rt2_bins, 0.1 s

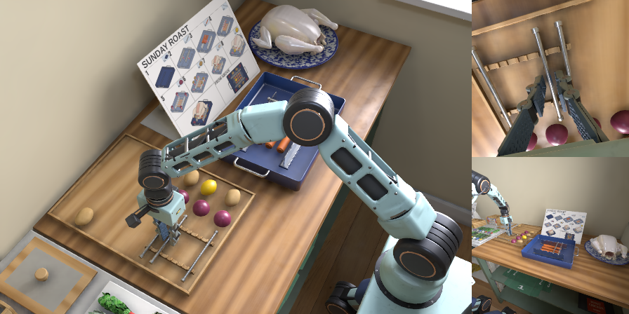R 595 138 37, 0 0 -100, 100 -1 0, 19. Base. Camera 130 609 1148, 31 -55 -78, -87 -49 0

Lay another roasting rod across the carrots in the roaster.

0 128 128 128 128 128 128 254 128 128 128
